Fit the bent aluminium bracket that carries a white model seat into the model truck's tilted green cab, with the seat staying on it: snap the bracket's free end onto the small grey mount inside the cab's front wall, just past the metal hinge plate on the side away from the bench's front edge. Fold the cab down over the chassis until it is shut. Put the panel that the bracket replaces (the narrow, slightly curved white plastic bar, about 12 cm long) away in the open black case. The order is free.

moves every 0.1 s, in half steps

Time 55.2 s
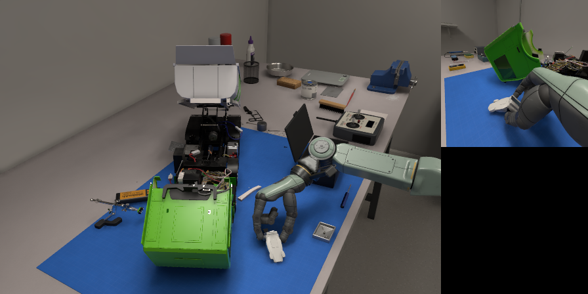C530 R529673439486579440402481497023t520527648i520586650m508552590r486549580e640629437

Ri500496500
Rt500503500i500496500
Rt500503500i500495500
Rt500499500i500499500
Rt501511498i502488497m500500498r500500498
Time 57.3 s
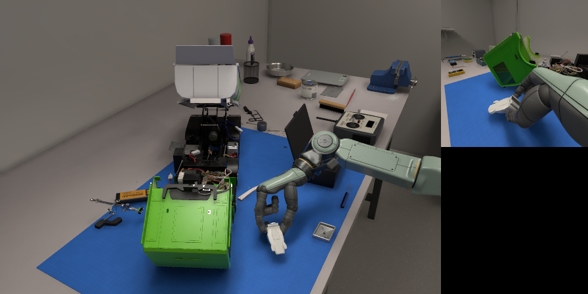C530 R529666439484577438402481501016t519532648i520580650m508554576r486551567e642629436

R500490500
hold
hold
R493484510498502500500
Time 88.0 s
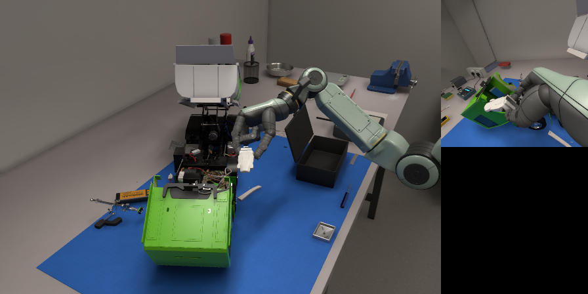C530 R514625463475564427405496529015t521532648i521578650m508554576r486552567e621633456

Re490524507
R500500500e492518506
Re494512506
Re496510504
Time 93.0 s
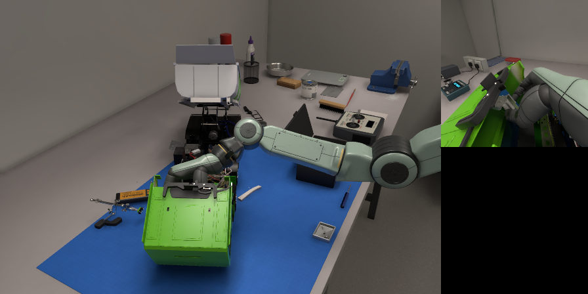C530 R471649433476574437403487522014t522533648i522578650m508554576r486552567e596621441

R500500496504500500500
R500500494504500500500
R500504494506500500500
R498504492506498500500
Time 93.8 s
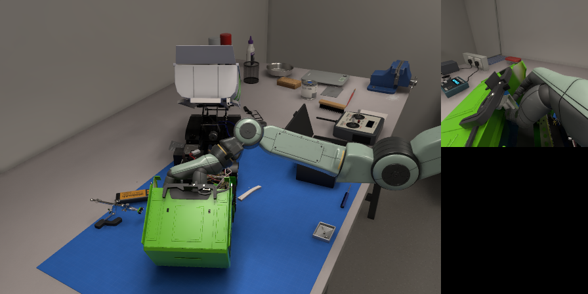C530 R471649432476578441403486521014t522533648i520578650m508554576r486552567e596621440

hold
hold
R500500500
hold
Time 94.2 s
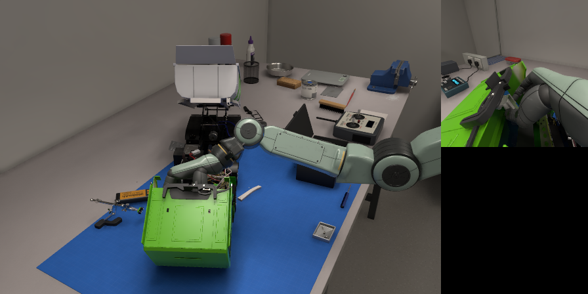C530 R471649432476578442403486521014t522533648i520578650m508554576r486552567e596622439

R498502498
Rt501538484i507463484
R500500500
hold
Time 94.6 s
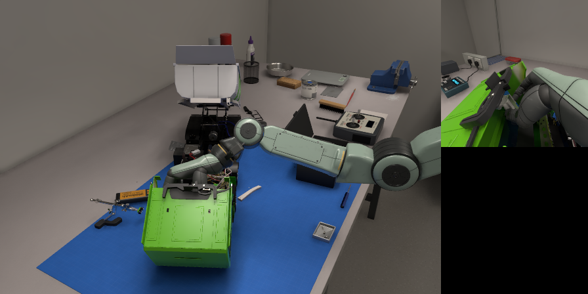C530 R471649432476578442403486521014t522533648i520578650m508554576r486552567e596621439

hold
hold
Rt500536486i506465485
R500502498t500518495i503482495
R500504496t499500500i499500500
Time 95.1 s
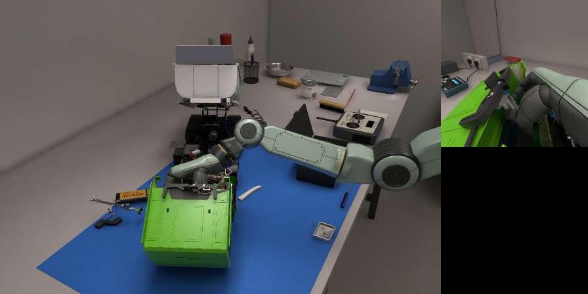C530 R471649432476578442403486521015t523533648i522579650m508554576r486552567e596622439

R498506494t499499500i498500500
Ri499500500
Rt500500499i500500499
Rt500500499i500501499
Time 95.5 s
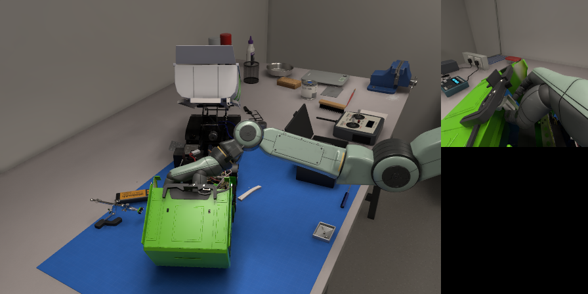C530 R471651431476578442403486521019t522530648i520581650m508554576r486552567e596622439

Rt500495500i499505500m500500501r500499501
Rt499492500i499509500m500499506r500498506
Rt498494500i499507500m500500507r500497508
Rt499498501i500503500m500500507r500497508
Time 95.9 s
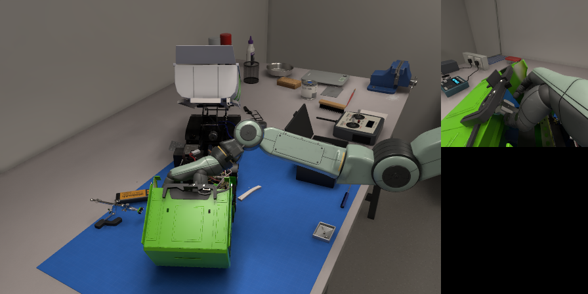C530 R471650432476578442403486521028t520523648i519587650m508554582r486549574e596622439

Rt499501501m500500507r500499506
R500498502m500498505r500500504
Rm500499504r500500503
R502498500
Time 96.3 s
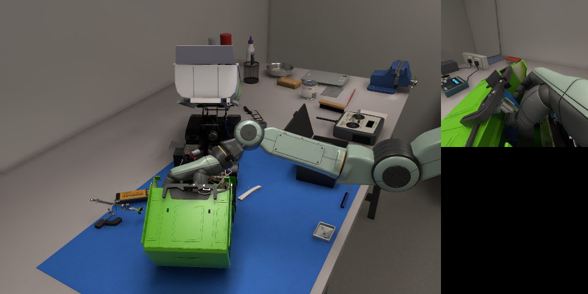C530 R471650432476578442403486521027t520524649i520588650m508552588r486548579e597622439

R504498498m500500502
R504500500
R504496506
R505488514i500499500
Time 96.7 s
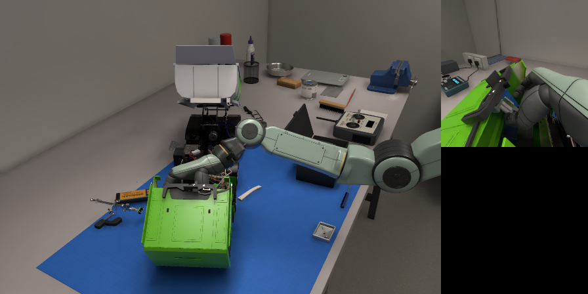C530 R472649433476578442403486521027t520525649i520588650m508552590r486548580e597623439

R505480524
R504474530
R506468534
R508462539
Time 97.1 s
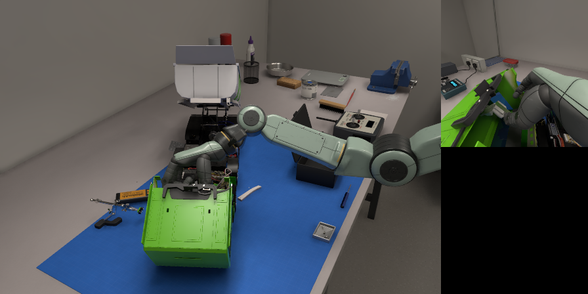C530 R473643440476578442403486521026t520525649i520588650m508552590r486548580e597621443

R508454541
R509446545
R508450541
R506462532
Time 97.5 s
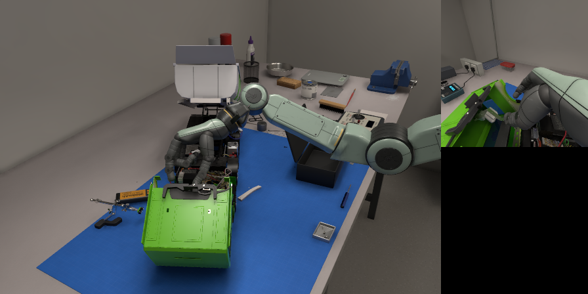C530 R475632449476578442403486521026t520525649i520588650m508552590r486548580e596616448

R503478518
R502492506
R500500500
hold
Rt500501500
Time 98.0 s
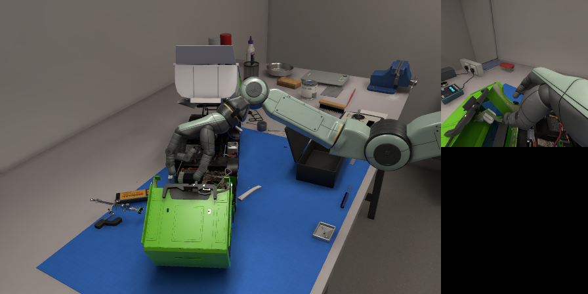C530 R475630450476578442403486521026t520525649i520588650m508552590r486548580e596614450

R501510490498502500500t500502500i500499500
R502526474496506502500t500508499i501494499m500500498r500500499
R501546456496510502500t500501500i500499500m500501500r500501500
R499558442496512504500t499499500r500500501
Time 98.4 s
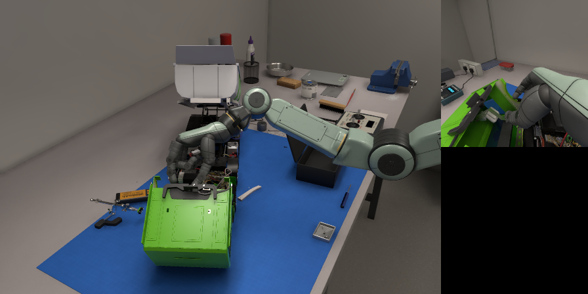C530 R475636445473576441404486525020t520529648i520584649m508552589r486548579e598621446

R497560442496510504500r500500501
R493554449496506502500
R490542463t500499500
R490534473
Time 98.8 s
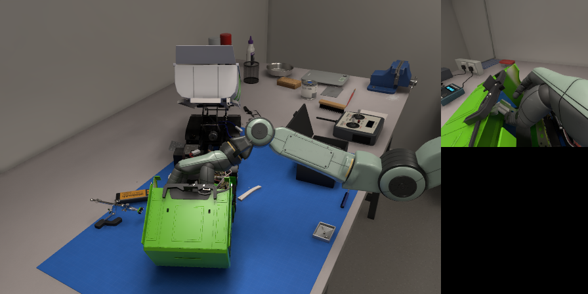C530 R473648434469574441406485531025t519526649i520587650m508553589r486548580e601629439

R491528479
R491520481
R493518486
R495514488
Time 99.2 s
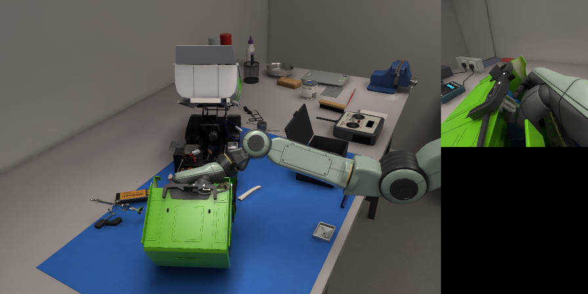C530 R471653430469574441406485530025t519526649i520587650m508553589r486548580e601629436

R496512492
hold
R500500498
hold
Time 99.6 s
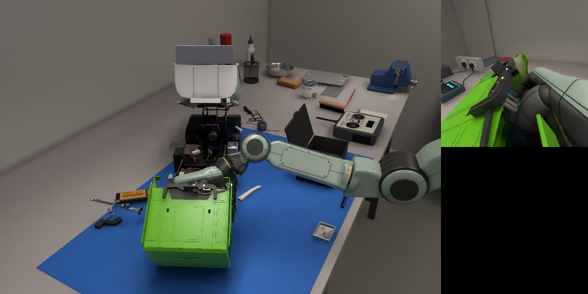C530 R471654429469574441406485531025t519526649i520587650m508553589r486548580e601629436

Rt500501500i499500500
Rt500504500i500501500
Rt500505500
Rt500505500
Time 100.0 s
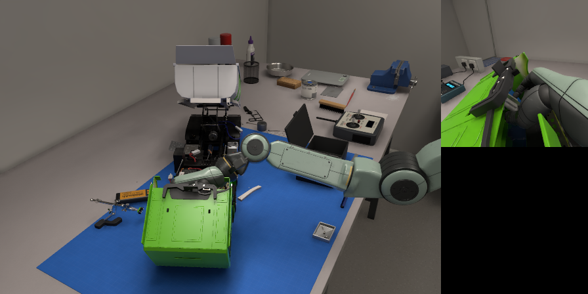C530 R471654429469574441406485531022t519529649i520588650m508553590r486548580e601629436

Rt500505500
Rt500504500
Rt500504500
Rt500504500
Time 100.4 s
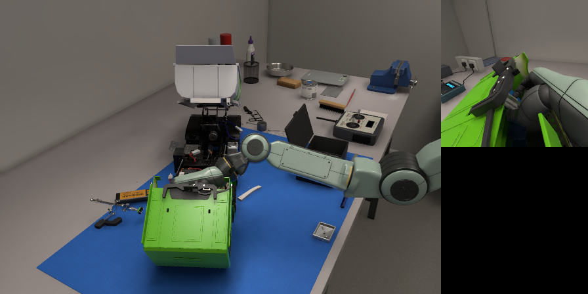C530 R471654429469574441406485531017t520534649i520588650m508553590r486548580e601629436

Rt500502499i500497500r500500499
Rt501507498i501490499m500499497r500500497
Rt501513496i502484497m500499496r500500496
Rt501511497i502488498
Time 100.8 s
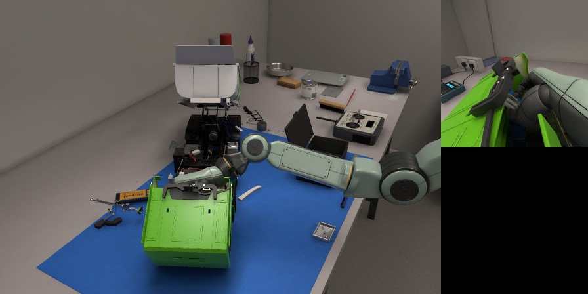C530 R471654429469574441406485531014t520536648i520585650m508552586r486548577e601629436

Rt500506499i501494499m500500496r500500496
Rm500500496
Rt500507498i500492498m500500496r500500497
Rt501511497i501490498m500500497r500501497
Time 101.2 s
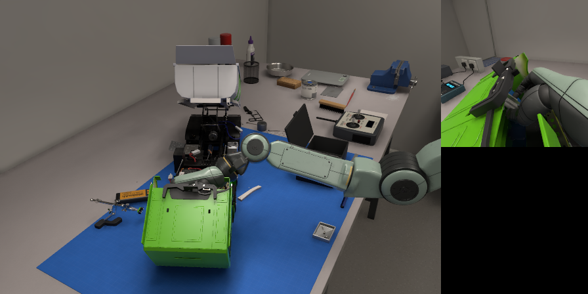C530 R471654429469574441406485531014t520536648i520585650m508552582r487548573e601629436

R500500500t501512497i501489498m500501497
R500498500498500502500t501512497i502488498r500501498
R502494502496502502500t501513497i502487498m500501498r500501498
R504492502496502502500t501514496i502486497m500500498r500501498
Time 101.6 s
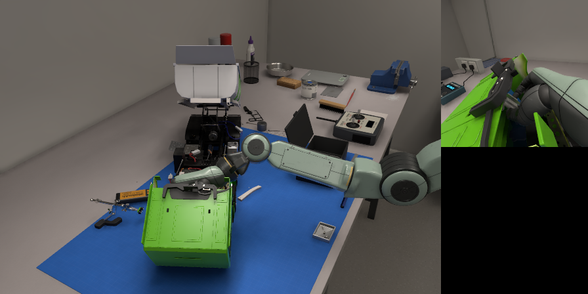C530 R471654429468573440406485532014t520536648i520585650m508553579r486550570e601629436

R504490504498502504500t501515496i502485497m500500498r500501498
R504490504498502504500t501516496i502484497m500500498r500501498
R504490504496502504500
R504494504496502502500
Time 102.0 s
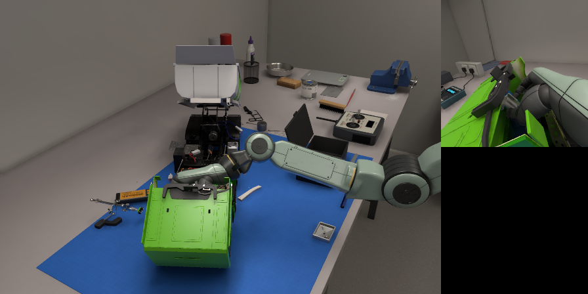C530 R472652430465570438407483533014t520537649i520585650m508553577r486551568e603631436

R504494506496502502500
R502494506
R502496504498500502500
R502496504
